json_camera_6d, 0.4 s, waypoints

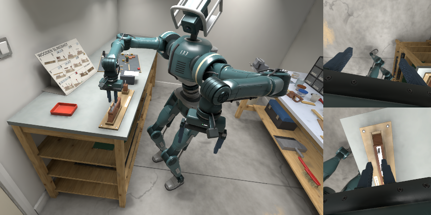R -269 -40 944, -10 81 58, -99 -11 -2, 22. L 122 123 577, -9 80 59, -95 -25 19, 110. Base. Camera 690, 10 -81 -58
{"right": {"position": [-0.269, -0.040, 0.944], "rotation": [-0.045, 0.580, -0.813, -0.994, -0.106, -0.020], "gripper": 0.022}, "left": {"position": [0.122, 0.123, 0.577], "rotation": [-0.299, 0.538, -0.788, -0.950, -0.250, 0.190], "gripper": 0.110}, "base": [0.000, 0.000, 0.000]}

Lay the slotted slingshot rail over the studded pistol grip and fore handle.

{"right": {"position": [-0.268, -0.041, 0.945], "rotation": [-0.038, 0.580, -0.814, -0.994, -0.102, -0.026], "gripper": 0.022}, "left": {"position": [0.123, 0.122, 0.577], "rotation": [-0.299, 0.537, -0.789, -0.950, -0.250, 0.190], "gripper": 0.110}, "base": [-0.023, -0.056, 0.111]}
